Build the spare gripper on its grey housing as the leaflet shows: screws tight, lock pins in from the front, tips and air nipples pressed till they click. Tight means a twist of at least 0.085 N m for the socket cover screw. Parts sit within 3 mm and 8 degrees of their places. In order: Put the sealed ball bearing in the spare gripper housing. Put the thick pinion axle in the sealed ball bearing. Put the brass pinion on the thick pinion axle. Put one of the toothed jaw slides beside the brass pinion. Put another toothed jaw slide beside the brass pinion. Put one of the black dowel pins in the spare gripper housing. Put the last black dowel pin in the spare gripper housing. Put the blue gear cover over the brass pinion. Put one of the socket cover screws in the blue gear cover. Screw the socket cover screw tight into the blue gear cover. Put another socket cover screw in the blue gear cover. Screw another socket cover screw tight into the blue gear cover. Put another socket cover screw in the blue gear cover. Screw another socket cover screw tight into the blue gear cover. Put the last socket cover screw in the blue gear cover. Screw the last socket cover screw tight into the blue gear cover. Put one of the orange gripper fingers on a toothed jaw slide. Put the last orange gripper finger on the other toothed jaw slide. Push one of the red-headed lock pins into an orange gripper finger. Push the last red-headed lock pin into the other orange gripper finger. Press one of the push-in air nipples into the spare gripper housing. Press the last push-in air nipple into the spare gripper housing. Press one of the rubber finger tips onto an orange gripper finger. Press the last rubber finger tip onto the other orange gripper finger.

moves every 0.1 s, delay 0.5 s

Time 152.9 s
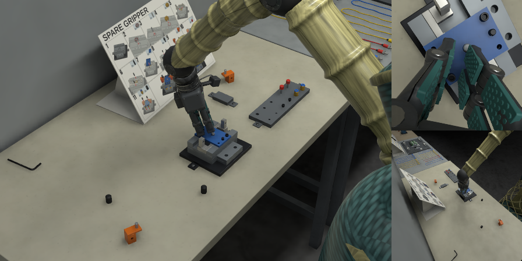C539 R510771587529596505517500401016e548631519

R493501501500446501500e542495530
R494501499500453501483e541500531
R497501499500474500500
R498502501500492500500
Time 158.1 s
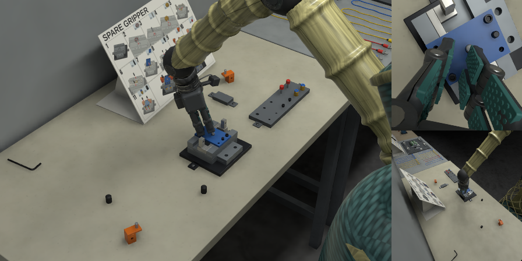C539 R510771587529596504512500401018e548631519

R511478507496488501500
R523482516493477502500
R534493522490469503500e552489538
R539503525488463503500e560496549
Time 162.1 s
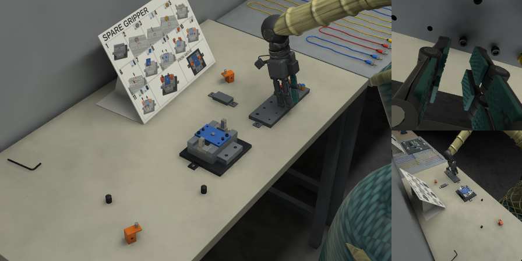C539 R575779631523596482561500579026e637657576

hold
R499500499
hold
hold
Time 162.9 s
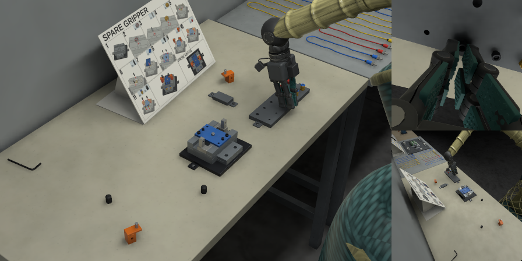C539 R576781631523596482561500579008e637658576

R493479494500491500500e502490495
R483481485500478499500e494486494
R474487476500465499500e488486493
R469490472500458500500e487486493
R468491471500457500500e489487493
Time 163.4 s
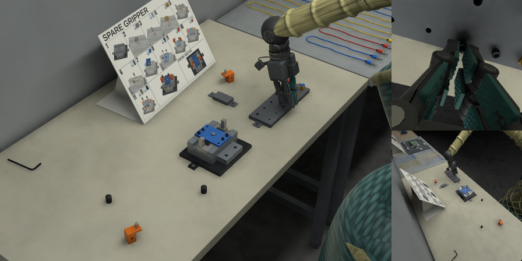C539 R576779631523596482561500579008e638657576

R469491471500457500500e491488494
R468492471499457500500e493489494
R467491471499457501500e494490494
R467491471500457501500e496492495
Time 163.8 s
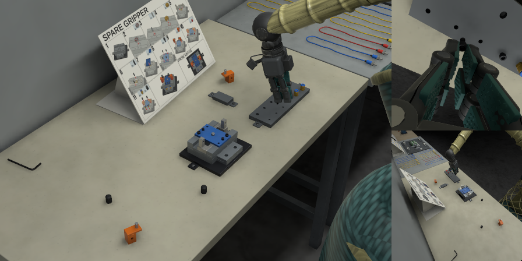C539 R569772625528596490533500594008e636652573

R468491471500457501500e498494496
R468492471500457500500e499496497
R467492471500457500500e500498498
R467492471499457501500e502499499
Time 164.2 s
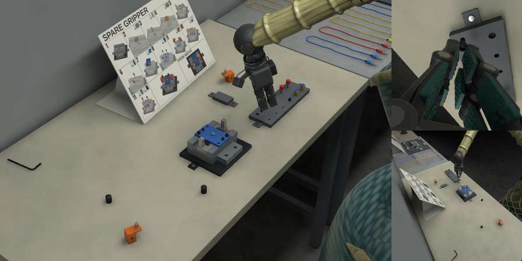C539 R557769614529595508475500597008e631646570

R467491471499456501500e503501501
R468492472500457501500e503504502
R470496473500460500500e501506504
R474502476499466500500e499509506
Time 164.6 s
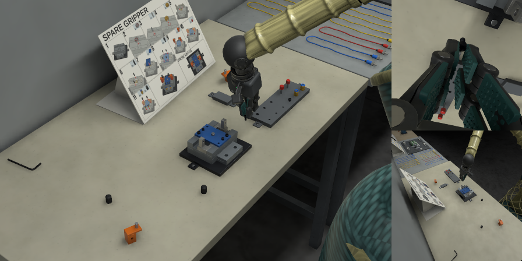C539 R540764599516595525415500553008e629643568

R483508485499478501500
R493513494499490501500
R499512499
R500507500
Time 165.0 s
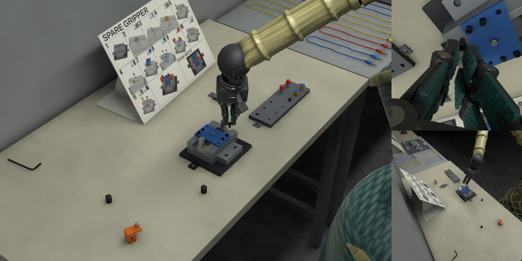C539 R526761587497595530401501489008e629642568

hold
R500500499
hold
hold
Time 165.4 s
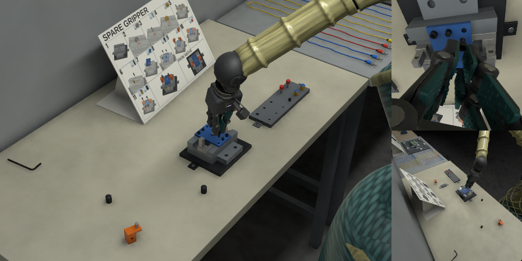C539 R518764580487595527411501455008e627646570

R500500500
hold
hold
R500500500
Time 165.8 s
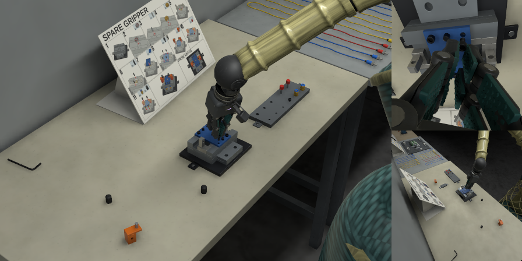C539 R518766580487596526411500455008e627646570

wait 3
R500504499
R500507499
R500507500
R500505500
R500505500
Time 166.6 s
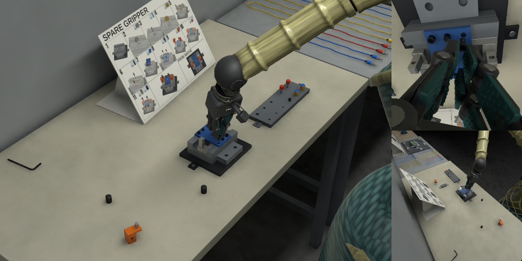C539 R518766580487596526411500455008e627646570

R500506499
hold
hold
R503501501500520500500e487496497
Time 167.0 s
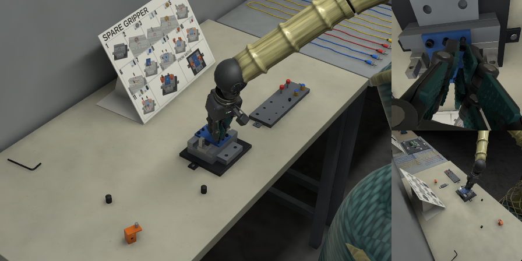C539 R518768580487596526411500455008e626647571

R505501501500542500500e474491493
R506502500500550499500e468489491
R507501499500553499500e467490490
R507501498501554500500e469492490
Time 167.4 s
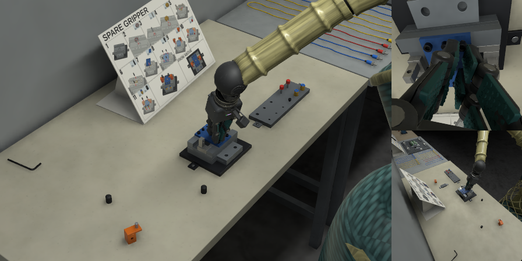C539 R518770580487596526411500455008e625648571

R507501496501555500500e472495492
R506501495501555500500e476497494
R504501494501555499500e480499495
R503501493501555499500e484500496
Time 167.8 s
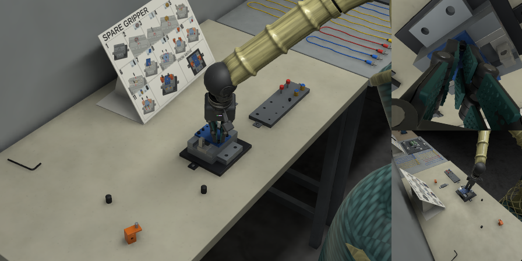C539 R520770580504596529401500513008e616644568

R502501493501554500500e489499497
R501501492501554500500e493499498
R499501493500554500500e497499498
R498501493500554500500e500498498
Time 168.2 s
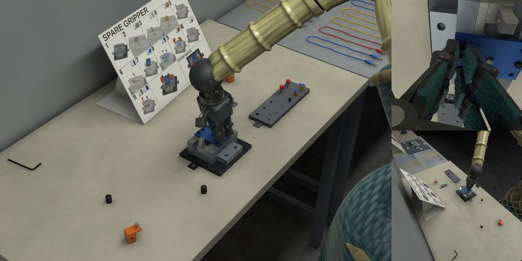C539 R523770579522596519435500576008e605642565

R496501494500555499500e503496498
R495501495500554499500e504494496
R494501496500553499510e506491494
R496501498501536499509e504493496
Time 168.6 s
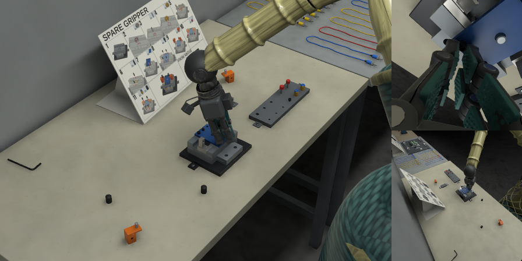C539 R524770575528596494522500597008e601642564

R498501499501514499500e501496498
R499500499500503500500
R500499499500499500500
R503497501500480500500
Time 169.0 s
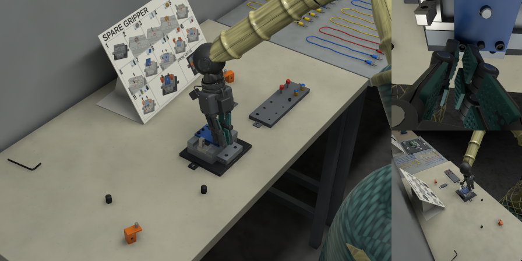C539 R522770573514596474587501550008e602640563

R505496503500456500500
R504498504500444500500e493507504
R503499505500442500500e494507504
R502501508500442500500e496505503
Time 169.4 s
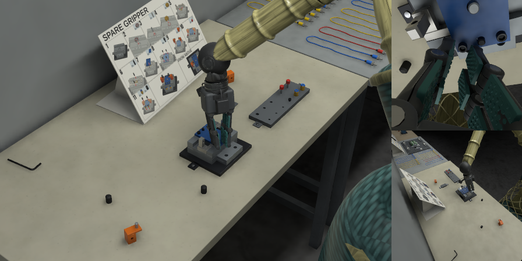C539 R521771573509596472596500530017e604638562

R502501508500441500500e500503501
R501500506501441500500e504501501
R498500506501441500500e508500502
R496500507500442500500e512500503
